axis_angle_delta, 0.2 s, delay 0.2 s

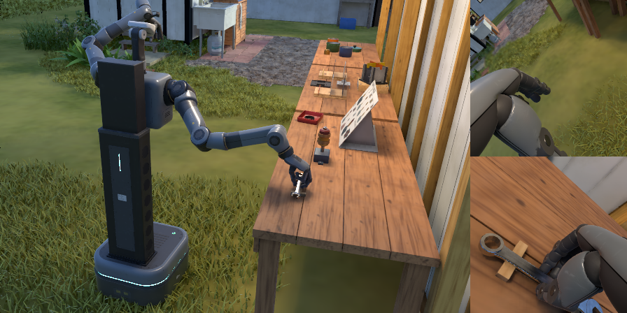R -172 -842 871, -1 -1 -100, 6 -100 1, 14, tips 17 32 123, 25 62 124, 6 63 124, -13 40 61. L 577 184 1253, 0 0 -100, -100 -1 0, 96, tips 17 13 122, 29 -106 123, 6 -107 125, -18 -107 121. Base. Camera -1837 -1078 1719, 87 27 -41, 31 -95 4

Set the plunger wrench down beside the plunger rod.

right position: 0.0 0.0 1.6; gripper: 0.1; thumb: 0.2 1.7 -0.6; index: -0.1 -1.0 -0.3; middle: 0.0 -0.7 -0.3; ring: 0.0 0.1 -0.3
left position: 0.0 0.0 0.0
base: 0.0 0.0 0.0
